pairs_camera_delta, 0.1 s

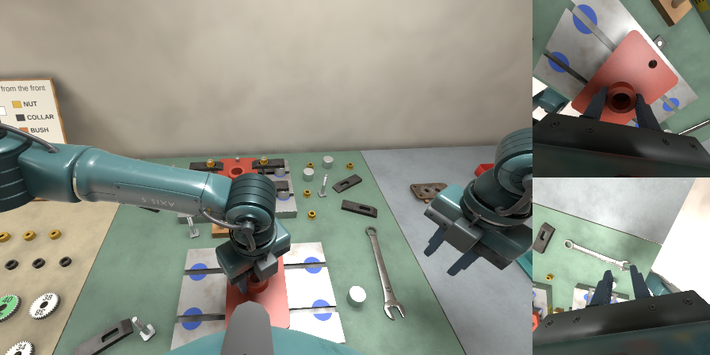R 293 133 431, 0 72 69, 55 57 -60, 31. L -19 183 479, 0 72 69, 84 -38 40, 47. Base. Camera 1406, 0 -72 -69

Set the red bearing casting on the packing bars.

R: position x=+0 y=+0 z=-1 | L: position x=+0 y=+3 z=+1 rotation rx=+0.0 ry=-0.3 rz=+0.3 grip=-12
